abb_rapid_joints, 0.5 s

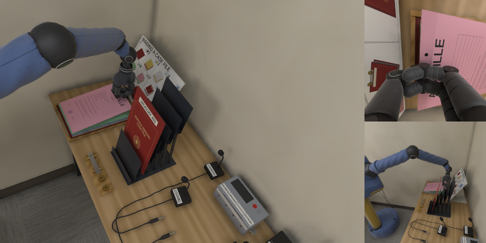R joints -50 129 10 70 -54 44 -19, 740 -803 54, -6 10 -99, -53 84 12, 0, tips 0 4 162, 15 -25 120, -15 -25 120. Torso joints 575. Base. Camera -247 -946 1014, 67 -13 -73, -1 -98 18
MoveAbsJ [-50.0,128.8,10.1,69.6,-54.4,43.7,-19.5], vmax, fine, tool0;
g_MoveTo 0.0;
Set_thumb [0.0,4.2,162.2];
Set_index [15.2,-24.6,119.8];
Set_middle [-15.2,-25.0,119.8];
Set_torso [575.3];
Set_base [0.0,0.0,0.0];

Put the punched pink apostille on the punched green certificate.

MoveAbsJ [-52.6,129.1,10.4,67.3,-53.8,47.2,-20.3], vmax, fine, tool0;
Set_thumb [0.0,18.2,151.4];
Set_index [15.2,-26.0,121.2];
Set_middle [-15.2,-26.9,121.1];
Set_base [0.1,0.0,0.0];
